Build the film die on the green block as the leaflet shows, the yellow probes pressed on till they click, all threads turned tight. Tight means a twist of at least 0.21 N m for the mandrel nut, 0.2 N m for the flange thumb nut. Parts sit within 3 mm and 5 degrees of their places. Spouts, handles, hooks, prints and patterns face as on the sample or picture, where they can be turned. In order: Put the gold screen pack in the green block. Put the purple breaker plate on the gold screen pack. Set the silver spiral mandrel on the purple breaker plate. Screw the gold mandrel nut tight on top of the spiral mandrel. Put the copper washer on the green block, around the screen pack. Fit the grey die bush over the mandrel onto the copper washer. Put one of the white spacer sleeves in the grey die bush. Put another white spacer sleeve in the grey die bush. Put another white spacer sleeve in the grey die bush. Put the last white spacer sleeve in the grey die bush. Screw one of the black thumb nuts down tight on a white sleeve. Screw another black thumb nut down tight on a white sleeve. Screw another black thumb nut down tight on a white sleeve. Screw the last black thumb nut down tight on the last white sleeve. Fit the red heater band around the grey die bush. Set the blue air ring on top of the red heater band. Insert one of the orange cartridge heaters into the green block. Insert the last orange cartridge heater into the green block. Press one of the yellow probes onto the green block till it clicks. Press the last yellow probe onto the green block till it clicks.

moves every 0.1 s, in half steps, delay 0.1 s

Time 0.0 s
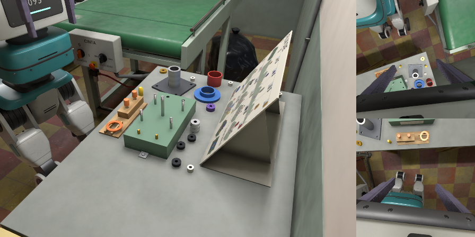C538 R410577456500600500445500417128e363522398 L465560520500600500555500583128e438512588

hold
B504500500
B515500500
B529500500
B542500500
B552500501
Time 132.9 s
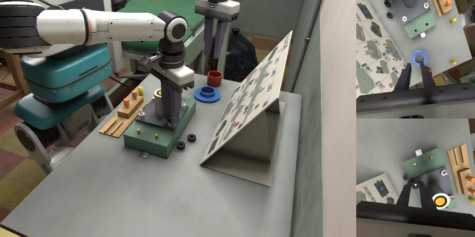C538 R496624409500600500457500590026e431545374 L529601465500600500426500567028e512539538

R498504499500608500500
R498504499500610500500e498478511
R497504501500610500500
R497504501500610500500
R497504501502610501500
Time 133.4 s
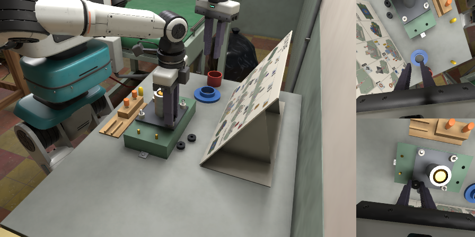C538 R496624409501600500554500584026e430540377 L529601465500600500426500567028e512540538

R497502501502610501500
R497502501502610501500
R499502502500608500500e502476520
R499502502499608502500
R499502502500608500500
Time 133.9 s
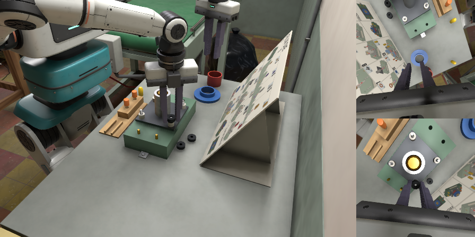C538 R496625409500600500600500498026e430534381 L529601465500600500426500567028e512540538

R499502502500608500500
R499502502502602501500
R499502502502564501500
hold
R499502502500504500500
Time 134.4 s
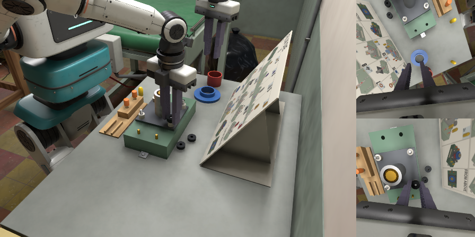C538 R496625409501600500576500434026e430530384 L529601465500600500426500567028e512540538

hold
hold
R499502502502498501510
hold
hold
R500502500
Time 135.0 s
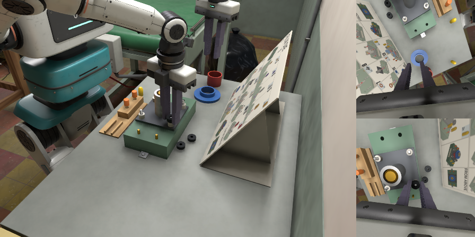C538 R496625409500600500575500434036e430530384 L529601465500600500426500567028e512540538

R501500498500492500500
R501500498500456500500
R500500500500416500500
R500500500500396500500
R500500500500392500500e502518485
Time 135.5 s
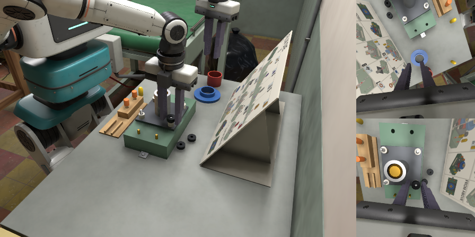C538 R496625409500600501596500471036e430534381 L529601465500600500426500567028e512540538

R501498498500392500500
R500500500500392500500
R500500500500394500500
R500500500501394498500
R500500500500392500500
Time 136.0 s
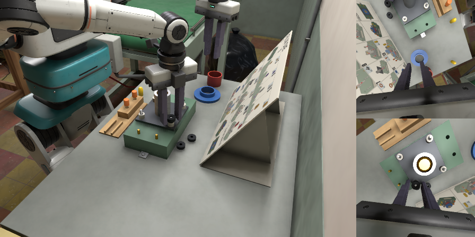C538 R496625409499600500576500566036e430540377 L529601465500600500426500567028e512539538

R500500500500392500500
R500500500500394500500
R500500500500394500500e499510494
R500500500500392500500
R500500500500392500500
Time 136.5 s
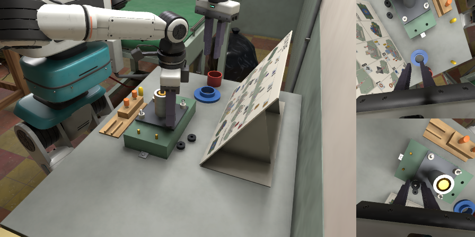C538 R496625409500600500475500597036e431544375 L529601465500600500426500567028e512540538

R500500500500392500500
R500500500500392500500
R500500500500394500500
R500500500502394501500
R500500500502392501500e499512494
